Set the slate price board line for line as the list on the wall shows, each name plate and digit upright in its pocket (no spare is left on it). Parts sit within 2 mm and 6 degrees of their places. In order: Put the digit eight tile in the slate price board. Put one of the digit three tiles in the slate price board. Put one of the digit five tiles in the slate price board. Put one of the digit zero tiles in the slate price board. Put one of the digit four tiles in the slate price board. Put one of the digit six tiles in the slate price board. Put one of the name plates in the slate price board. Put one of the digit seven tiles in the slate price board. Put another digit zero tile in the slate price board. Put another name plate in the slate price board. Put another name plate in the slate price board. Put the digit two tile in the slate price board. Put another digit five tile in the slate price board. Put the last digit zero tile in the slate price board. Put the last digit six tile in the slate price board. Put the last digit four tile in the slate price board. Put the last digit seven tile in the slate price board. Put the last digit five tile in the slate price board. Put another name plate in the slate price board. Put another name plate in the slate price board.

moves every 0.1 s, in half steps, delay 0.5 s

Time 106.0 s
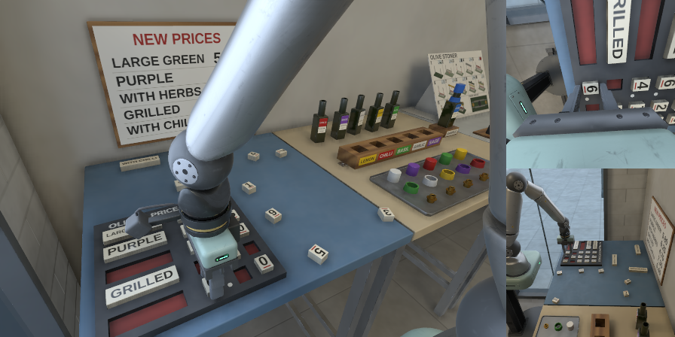C530 R489594328500600500453500588036e541465305

R515500619500486500500
R516500618501486498500
R518502619503486499500
R516500618502486501500
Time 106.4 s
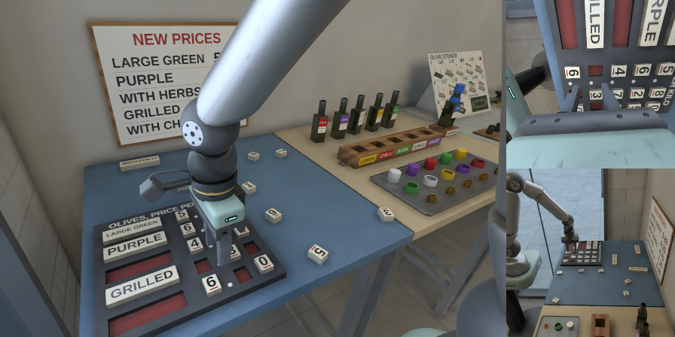C530 R492590347500600499446500584041e544466310

R516500618500486500500e509536569
R516500618500486500500e510540570
R516500618502486501500e508544566
R515500617502486501500
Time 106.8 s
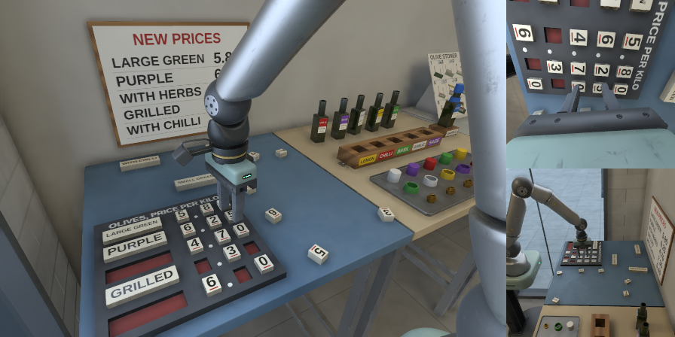C530 R496590374500600500437500578041e544471323

R516502618500484500500
R517502616501484498500
R517500616503486499500
R515500617502486501500
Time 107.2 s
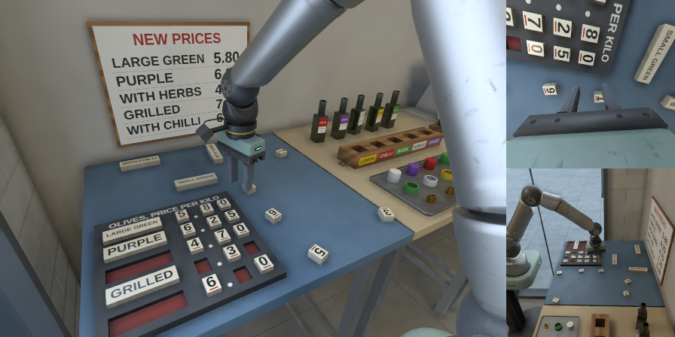C530 R499590400500600500429500570041e545480338

R516502615502486501500
R513506601502488501500
R511508580502492501500
R506514545501496498500
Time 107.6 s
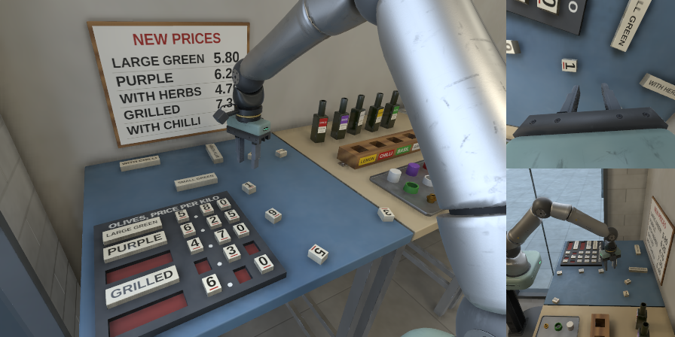C530 R503590423500600500422501563041e545493353

R500516517501498498500
hold
hold
hold
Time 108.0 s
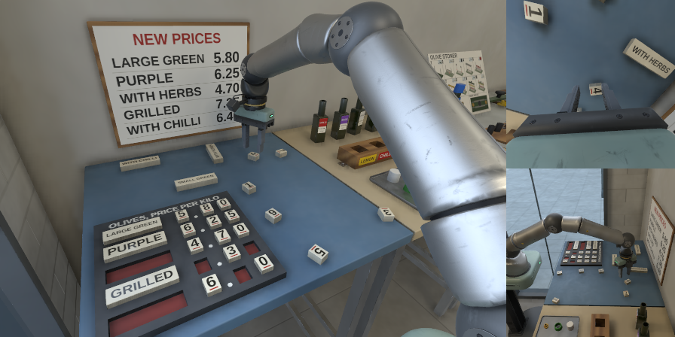C530 R506591444500600499417500555041e544512365

R500500500
R500504500
R500516500500498500500
R498526499500496500500
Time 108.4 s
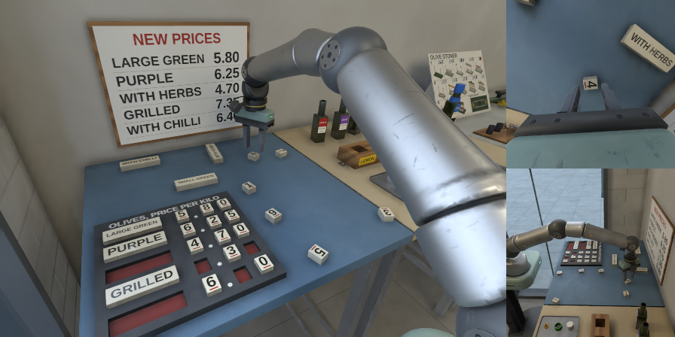C530 R506593447500600500416500555041e543515367

R498526499
R500520500
R500512500
R500506500500500500482
hold
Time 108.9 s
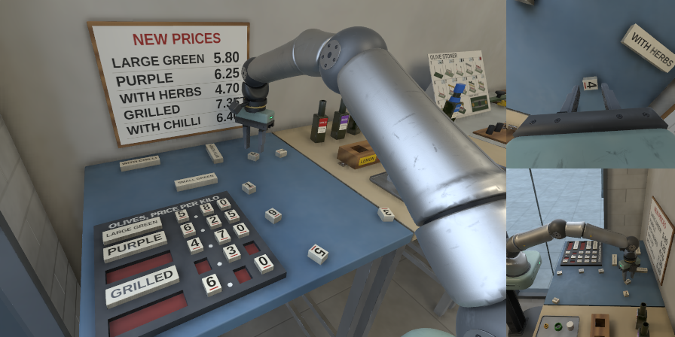C530 R506595447500600500416500554041e543516367

R500500500
hold
R500498500
R500486500500500500490
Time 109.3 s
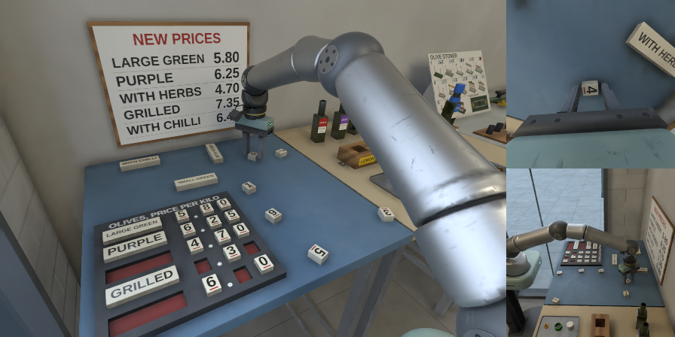C530 R506599446500600500415500553030e542517367

R499470497
R499460484500502500500e515468486
R499458466500506500500e519446476
R499470431500510500500
R495486397500514500500
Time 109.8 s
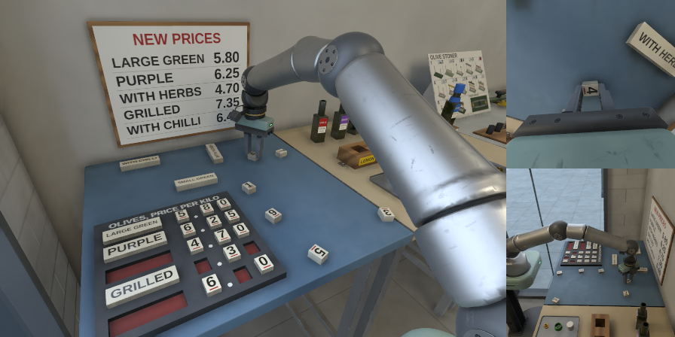C530 R506597446500600500415500553029e542517367

R496496381500514500500
R497498377499516502500
R497500377497516501500
R496500378498516499500
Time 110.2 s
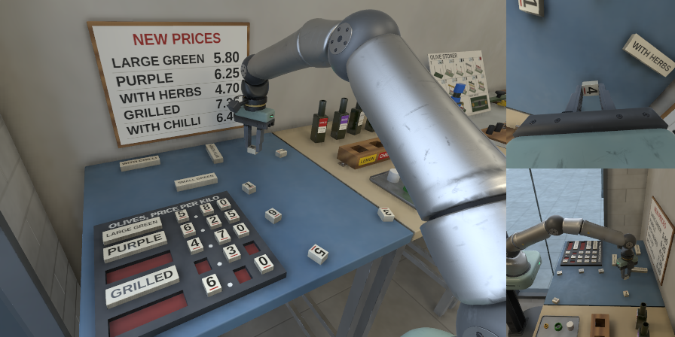C530 R505590438500600500418500557029e546505361

R494502377498516499500
R494500377498516499500
R496500378497516501500e506456431
R496500378497516501500e507460432
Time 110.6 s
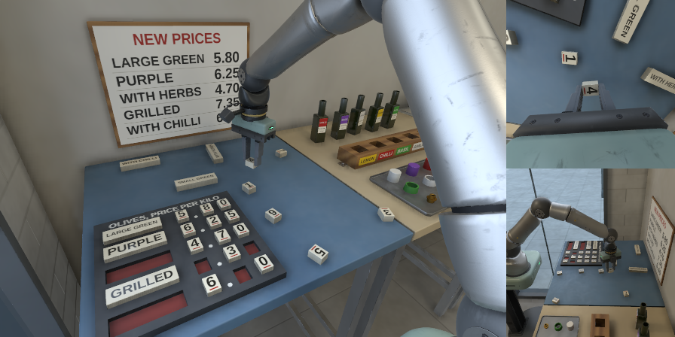C530 R505590412500600501425499566029e548485346

R496500378498516499500e504464430
R493500379500516500500
R495500380500516500500
R496498381498516499500
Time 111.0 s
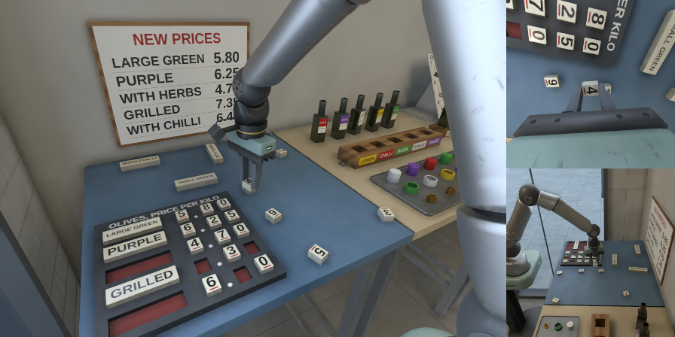C530 R503590385500600500434500575029e547474330

R495500383498516499500
R497500391499514502500
R497504423499510502500
R498508457498506499500
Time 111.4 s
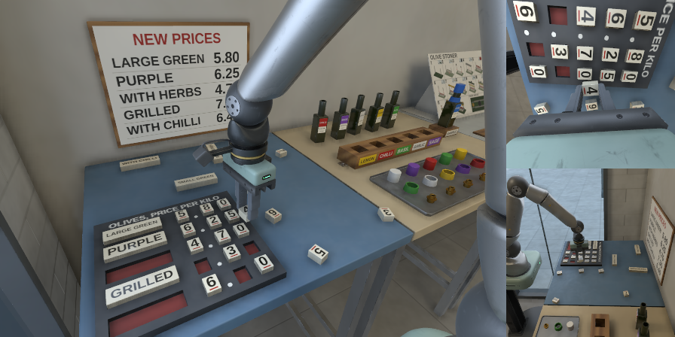C530 R502590354500600501445499584029e548466313

R498512482
R499514494
hold
hold
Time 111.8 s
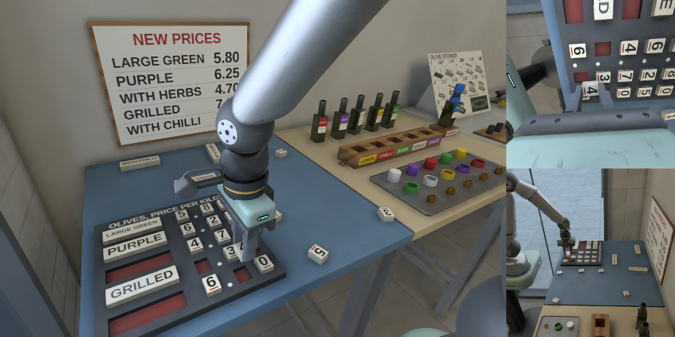C530 R502590334500600500453499588029e550463300

hold
hold
R500508500
R500518500
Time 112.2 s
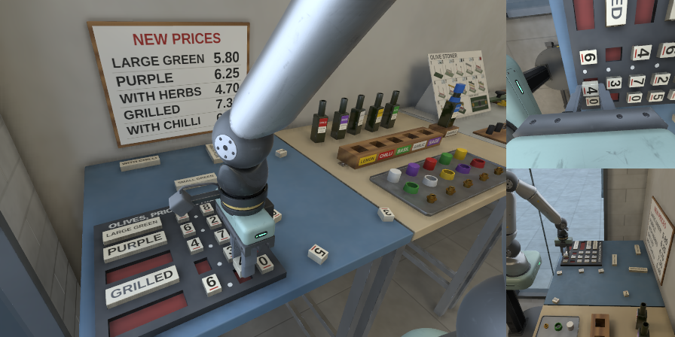C530 R502592333500600500454500589029e549463302

R500522500
R500520500
R500514500
R500508500
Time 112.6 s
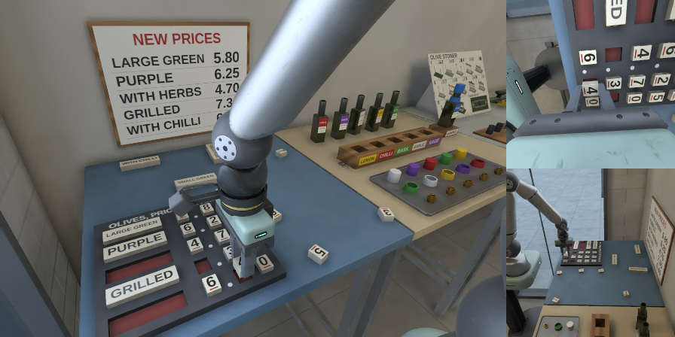C530 R501594333500600500454500589029e548463302

hold
hold
R500500500500500500510
R500500500500500500507
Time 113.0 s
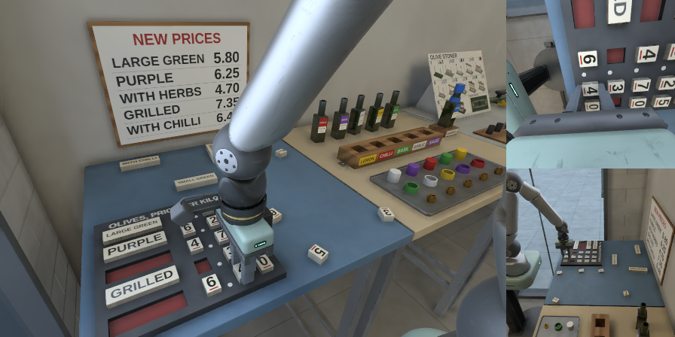C530 R501597333500600500454500589029e546465306

hold
R499488502
R501474506
R508466527
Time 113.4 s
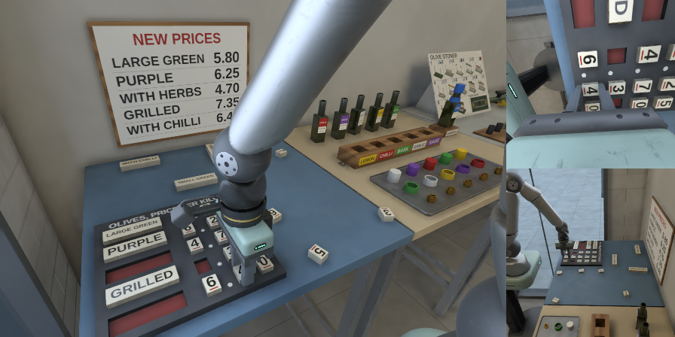C530 R501597333500600500454500589038e545465306

R513468555500498500500
R519478586500494500500
R524492606500494500500
R526500617500494500500
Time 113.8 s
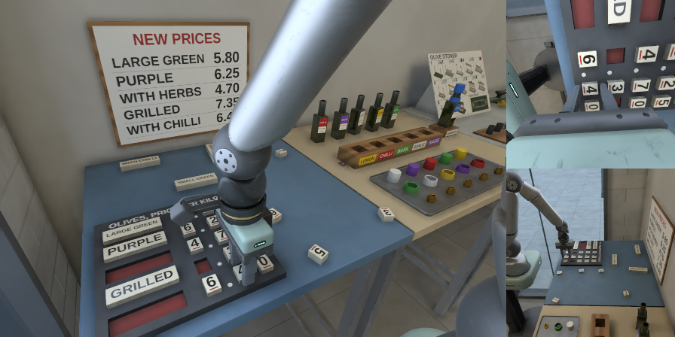C530 R501595333500600500454500589036e547464304

R525500619500494500500e506522569
R526500617500494500500
R528502619502494501500
R526500617502494501500
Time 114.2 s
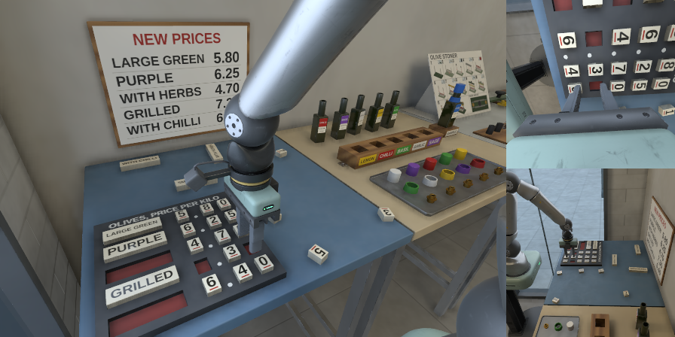C530 R506590354500600500451500587036e549465308

R526500617501494498500
R526500617501494498500
R526500617502494501500
R526500617502494501500
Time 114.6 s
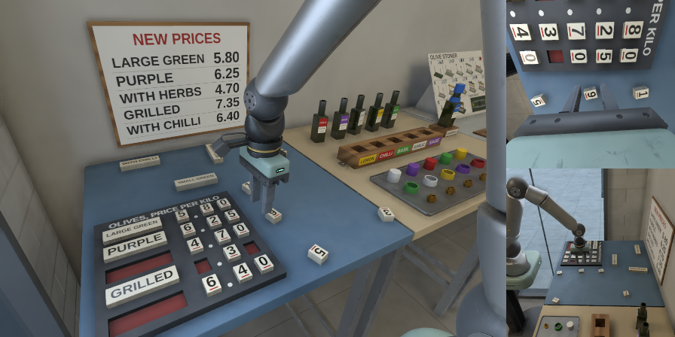C530 R511590377500600500447500585036e551470323

R525502616500494500500
R526502617501494498500e512562571
R528500619503494499500
R526500617502494501500
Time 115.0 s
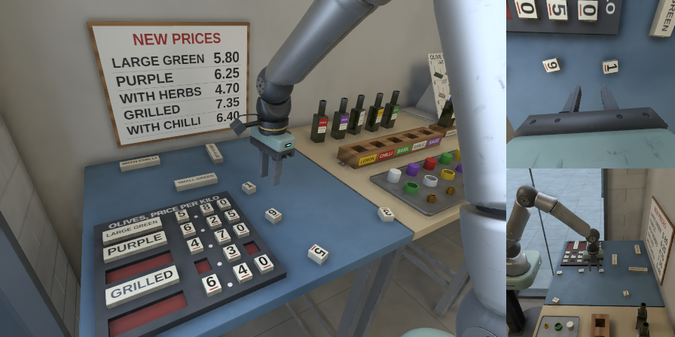C530 R518590407500600500443500582036e552479338

R524502613502494501500
R520504601
R517508582500496500500
R509514547
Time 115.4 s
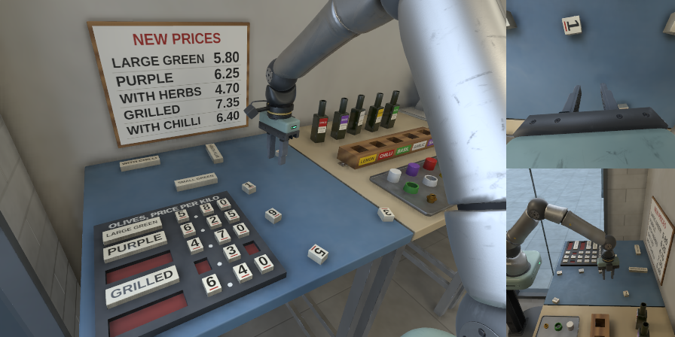C530 R524590432500600500439500579036e554492354

R503516517
R501506503503500499500
hold
R499500502
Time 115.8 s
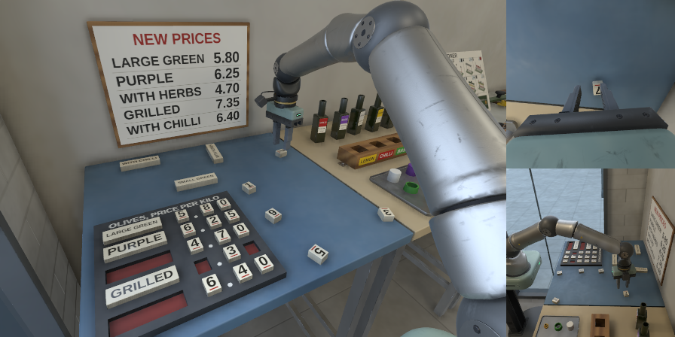C530 R528592452500600499436501577036e553512367

hold
R500502500
R501514498500502500500
R498526499502504501500
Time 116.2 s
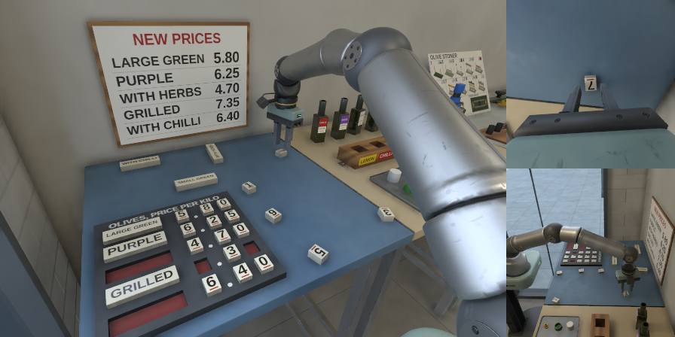C530 R529593453500600500436500577036e553515369

R498528499
R500520500500502500500
R502512501
R500506500500500500481
hold
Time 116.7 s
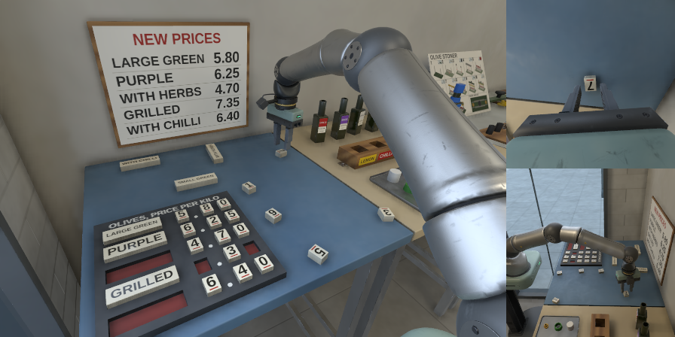C530 R528595453500600500437500577036e553516369

hold
hold
R500496500
R500486500
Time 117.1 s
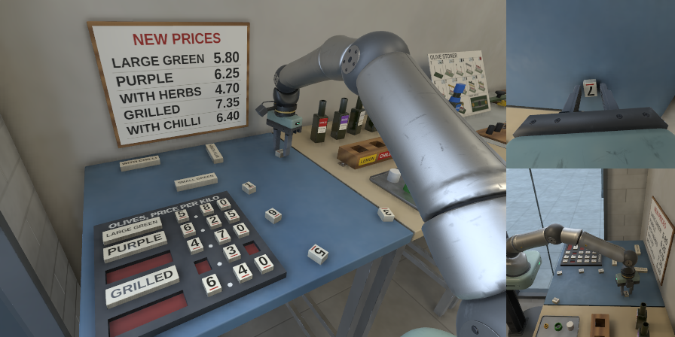C530 R528599453500600500438500578036e553517369

R498472499500500500490
R495460487500496500500
R488458468500490500500
R476470435500478500500
R464486407498468499500
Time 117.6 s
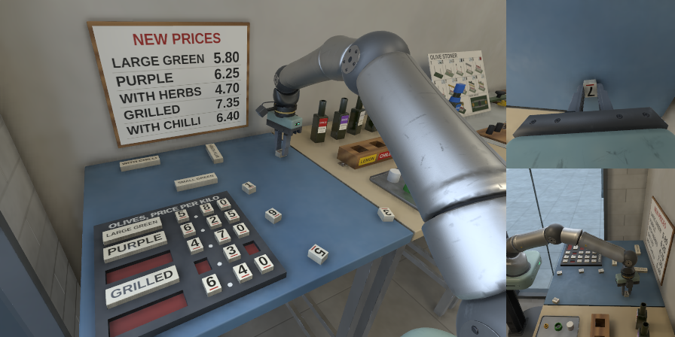C530 R528599453500600500438500578023e553516369

R457494393498464499500e508422445
R458498389500462500500
R458500389499462502500
R456500387497462501500
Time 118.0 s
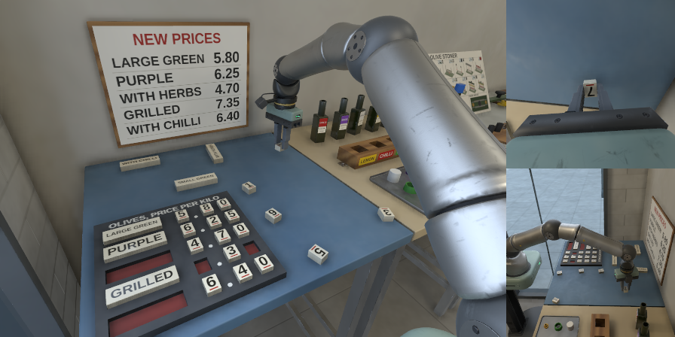C530 R526591448500600501433499574023e553505363

R456500387498462499500
R458500389500462500500
R456500390500462500500
R456500390498462499500
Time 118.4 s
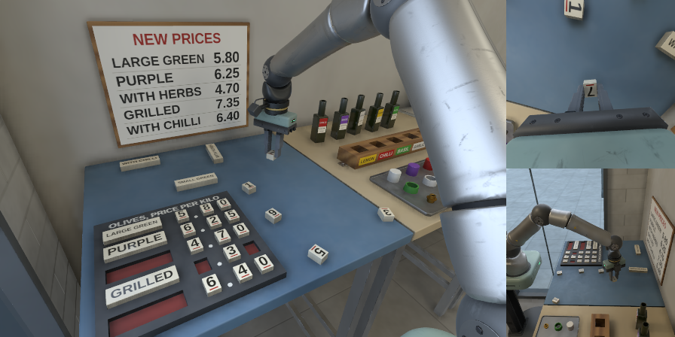C530 R518590425500600501415499553023e554489351

R458500389498462499500
R458500389497462501500e496474456
R458500389499464502500e497478459
R458500391500464500500
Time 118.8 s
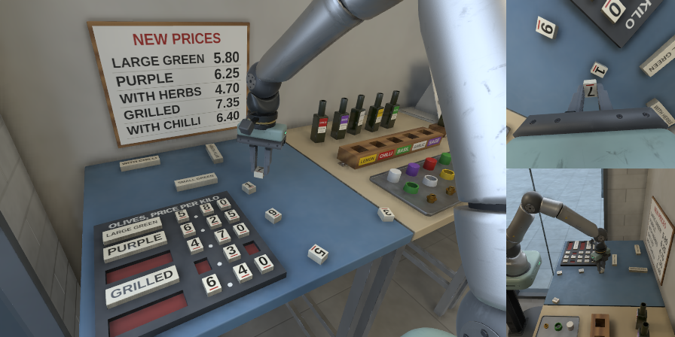C530 R506590397500600501402500522023e552479338

R456498390500462500500
R456500390498462499500
R458500391498464499500
R461500401499466502500
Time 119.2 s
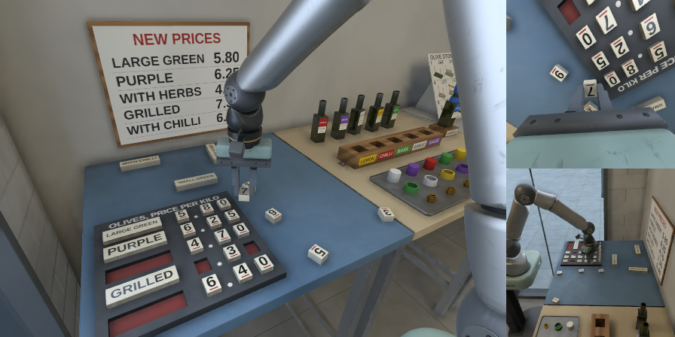C530 R497590372500600500400500493023e551473328

R473504430499476502500
R484508463498486499500
R494512484
R499512494
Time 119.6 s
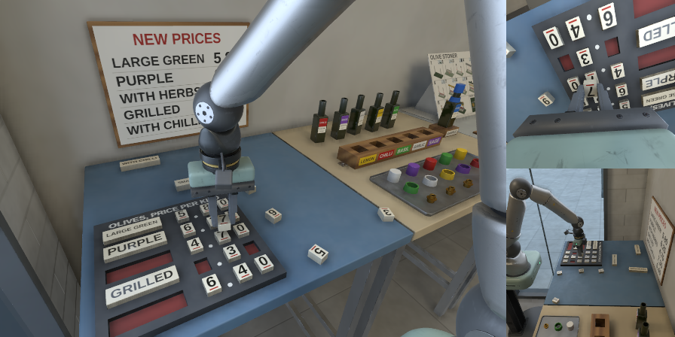C530 R488590348500600501406501465023e547469319

R500508500
hold
hold
R500508500
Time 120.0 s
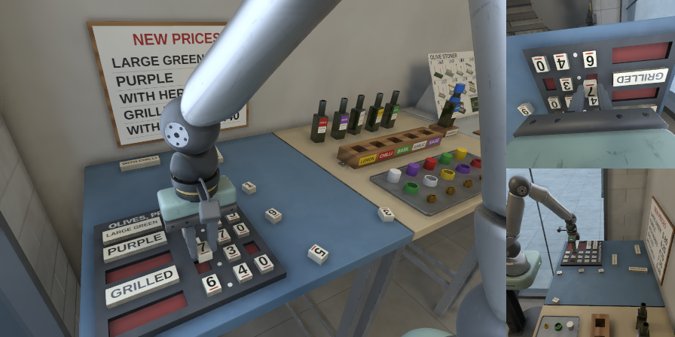C530 R484591337500600500411500454023e544469317

R500518500
R500522500
R500520500
R502514501502500501500
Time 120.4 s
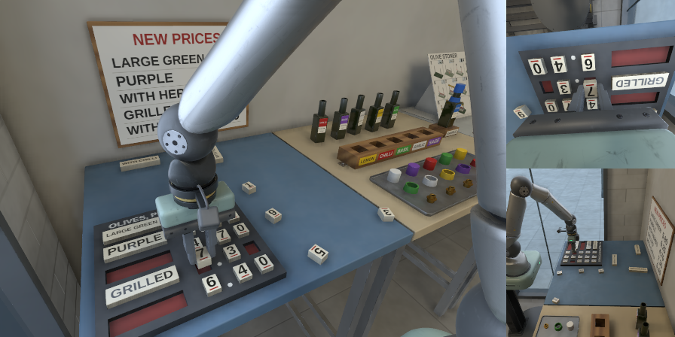C530 R484592337500600500411500454023e544469318

R500510500
R500504500
hold
hold
